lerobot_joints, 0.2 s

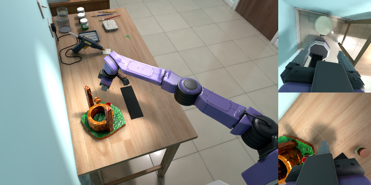R joints 92 61 91 21 64 89 146, 522 -757 62, 24 -15 -96, -54 -84 0, 0. L joints 141 -9 45 70 6 -91 73, 499 -54 192, 0 0 -100, 0 -100 0, 94. Torso joints 582. Camera 616 -86 881, -25 -57 -79, -94 33 5
{"right_j1.pos": 91.6, "right_j2.pos": 61.3, "right_j3.pos": 91.0, "right_j4.pos": 21.1, "right_j5.pos": 64.2, "right_j6.pos": 89.3, "right_j7.pos": 146.2, "right_grip.pos": 0, "left_j1.pos": 141.2, "left_j2.pos": -9.2, "left_j3.pos": 44.6, "left_j4.pos": 70.2, "left_j5.pos": 5.6, "left_j6.pos": -90.7, "left_j7.pos": 73.5, "left_grip.pos": 100, "t1.pos": 582.3}

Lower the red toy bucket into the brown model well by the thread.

{"right_j1.pos": 88.0, "right_j2.pos": 62.3, "right_j3.pos": 92.1, "right_j4.pos": 23.1, "right_j5.pos": 66.4, "right_j6.pos": 86.3, "right_j7.pos": 148.3, "right_grip.pos": 26, "left_j1.pos": 141.2, "left_j2.pos": -9.2, "left_j3.pos": 44.6, "left_j4.pos": 70.1, "left_j5.pos": 5.6, "left_j6.pos": -90.7, "left_j7.pos": 73.5, "left_grip.pos": 100, "t1.pos": 582.3}
